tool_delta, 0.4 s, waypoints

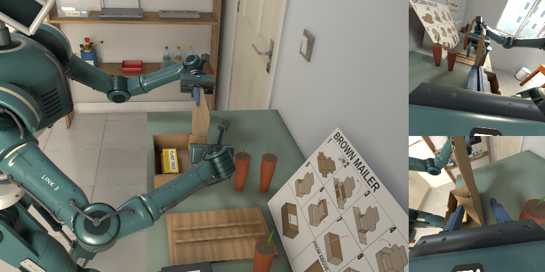R 31 612 859, -15 43 89, 99 9 12, 60. L 13 557 1031, 12 17 -98, -99 -9 -13, 2. Base. Camera 1609, 3 55 83, 100 -5 0

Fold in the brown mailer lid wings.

R501499501500500500460 L500500501501499500498 B500500500
